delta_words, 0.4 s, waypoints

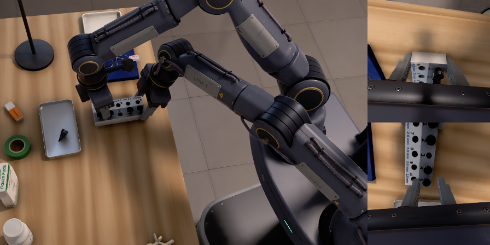R -96 1025 620, 13 99 1, 43 -4 -90, 31. L 4 1081 668, -33 94 -9, 25 0 -97, 60. Camera 1941, 10 86 50, 99 -11 0

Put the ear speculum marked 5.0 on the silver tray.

R right 16 down 4 away 6 tipaway 5 cw 6 tipright 7 L right 0 tipaway 0 close 6
